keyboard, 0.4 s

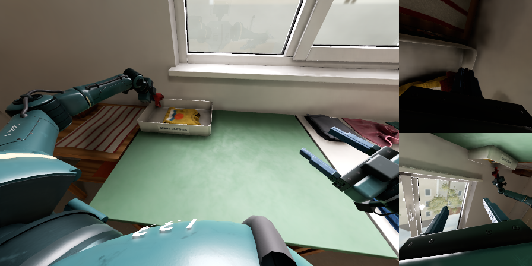R 300 238 228, -42 0 91, -82 42 -38, 81. L -257 352 688, 6 75 66, 7 -67 74, 11. Base. Head 22 42. Camera 475, 0 67 74, 100 0 0

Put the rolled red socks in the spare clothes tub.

L> f24 w20 q3 x3
